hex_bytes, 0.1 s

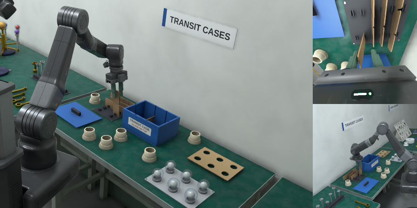R -114 801 1702, 12 99 -11, 66 1 75, 36. Base. Camera 1729, 5 44 90, 99 -11 0

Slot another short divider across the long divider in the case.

8267FF80F7FE67A803AC2800800800
